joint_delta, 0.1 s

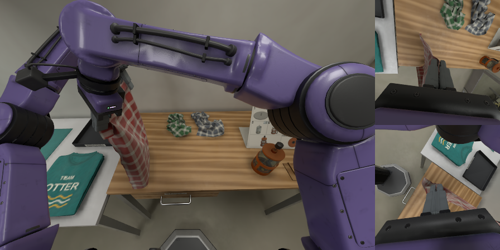R joints 135 -8 85 68 -13 -84 143, 365 232 1310, -1 44 -90, 68 66 31, 2. L joints 114 30 93 48 -18 -139 -100, 612 245 1290, 3 -23 -97, 4 -97 23, 6. Torso joints 825. Base. Head 0 45. Camera 132 1 1544, 71 0 -71, 0 -100 0

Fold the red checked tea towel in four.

R496530486556491507505499 L483512508567441560504494 B500500500 E501500
